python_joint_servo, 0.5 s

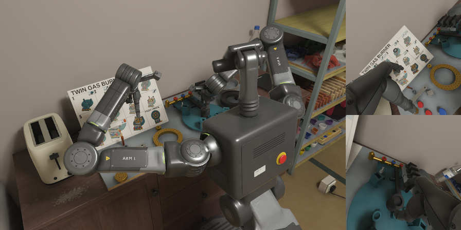R joints 138 28 -124 130 72 -80 126, 446 -133 102, 7 -2 -100, 89 -44 7, 59, tips 15 10 124, 24 83 125, 6 84 125, -10 41 66, -22 39 60. L joints 119 68 -70 123 92 -90 42, 420 250 259, 0 0 -100, -97 25 0, 96, tips 15 12 123, 24 -106 124, 6 -106 125, -10 -39 70, -21 -38 63. Torso joints 185. Base. Camera -426 557 847, 71 -40 -59, -53 -85 -5
right.servo_j([2.410, 0.487, -2.162, 2.265, 1.262, -1.395, 2.205])
right.gripper.move(0.059)
right.move_thumb(0.015, 0.010, 0.124)
right.move_index(0.024, 0.083, 0.125)
right.move_middle(0.006, 0.084, 0.125)
right.move_ring(-0.010, 0.041, 0.066)
right.move_little(-0.022, 0.039, 0.060)
left.servo_j([2.072, 1.189, -1.224, 2.143, 1.613, -1.567, 0.733])
left.gripper.move(0.096)
left.move_thumb(0.015, 0.012, 0.123)
left.move_index(0.024, -0.106, 0.124)
left.move_middle(0.006, -0.106, 0.125)
left.move_ring(-0.010, -0.039, 0.070)
left.move_little(-0.021, -0.038, 0.063)
torso.move(0.185)
base.move(0.000, 0.000, 0.000)

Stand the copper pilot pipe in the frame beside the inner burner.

right.servo_j([2.531, 0.664, -2.138, 2.299, 1.341, -1.400, 1.995])
right.move_index(0.024, 0.084, 0.125)
right.move_ring(-0.010, 0.041, 0.065)
right.move_little(-0.021, 0.039, 0.060)
left.servo_j([2.023, 1.215, -1.240, 2.139, 1.578, -1.517, 0.686])
left.gripper.move(0.064)
left.move_thumb(0.015, -0.008, 0.124)
left.move_index(0.024, -0.083, 0.126)
left.move_middle(0.006, -0.086, 0.125)
left.move_ring(-0.010, -0.040, 0.066)
left.move_little(-0.021, -0.039, 0.059)
